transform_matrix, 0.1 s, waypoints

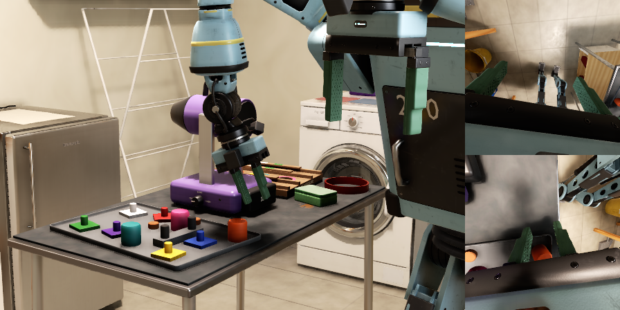R 189 -403 81, -23 28 -93, -39 85 35, 36. L 526 215 359, 0 0 -100, 0 -100 0, 110. Base. Camera 1165 781 483, -60 -78 -20, -79 61 0
right matrix: -0.888 -0.395 -0.234 0.189 -0.450 0.849 0.276 -0.403 0.090 0.351 -0.932 0.081; gripper: 0.036
left matrix: 1.000 0.001 0.004 0.526 0.001 -1.000 0.000 0.215 0.004 0.000 -1.000 0.359; gripper: 0.110
base: 0.000 0.000 0.000

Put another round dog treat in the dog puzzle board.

right matrix: -0.881 -0.416 -0.224 0.217 -0.462 0.857 0.227 -0.416 0.097 0.303 -0.948 0.087
left matrix: 1.000 0.001 0.002 0.525 0.001 -1.000 -0.002 0.214 0.002 0.002 -1.000 0.360
